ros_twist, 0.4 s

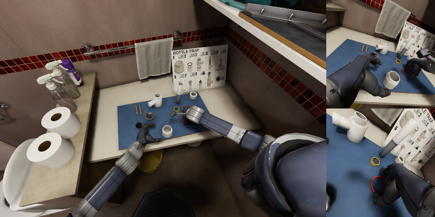R 520 -264 823, 2 0 -100, 96 -27 1, 38, tips 15 12 118, 15 87 123, 6 44 73, -10 41 66, -21 39 59. L 435 -65 883, 21 -81 -54, -97 -25 0, 80, tips 15 1 124, 23 -94 126, 6 -94 125, -10 -40 66, -21 -39 60. Base. Head -14 52. Camera 103 -18 1520, 60 -15 -79, -24 -97 0

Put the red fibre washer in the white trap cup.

right_twist: {linear: {x: 0.001, y: 0.000, z: -0.001}, angular: {x: 0.00, y: 0.00, z: 0.00}}
right_gripper: {position: 0.043}
right_thumb: {thumb_x: -0.008, thumb_y: -0.029, thumb_z: 0.003}
right_index: {index_x: 0.000, index_y: 0.023, index_z: -0.015}
right_middle: {middle_x: 0.001, middle_y: 0.000, middle_z: 0.009}
right_ring: {ring_x: 0.000, ring_y: -0.002, ring_z: 0.006}
right_little: {little_x: 0.000, little_y: -0.001, little_z: 0.007}
left_twist: {linear: {x: 0.001, y: 0.000, z: -0.001}, angular: {x: 0.00, y: 0.00, z: 0.00}}
left_gripper: {position: 0.080}
left_thumb: {thumb_x: 0.000, thumb_y: 0.000, thumb_z: 0.000}
left_index: {index_x: 0.000, index_y: 0.000, index_z: 0.000}
left_middle: {middle_x: 0.000, middle_y: 0.000, middle_z: 0.000}
left_ring: {ring_x: 0.000, ring_y: 0.000, ring_z: 0.000}
left_little: {little_x: 0.000, little_y: 0.000, little_z: 0.000}
cmd_vel: {linear: {x: 0.000, y: 0.000}, angular: {z: 0.000}}
head: {pan: 0.00, tilt: 0.00}
